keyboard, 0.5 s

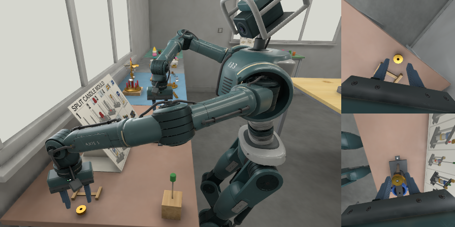R -41 399 823, 1 100 0, -100 1 -8, 38. L -273 510 429, 1 100 0, -93 1 -38, 48. Base. Camera 558, 1 44 90, 100 -2 0

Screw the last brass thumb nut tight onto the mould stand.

R> w1 q60
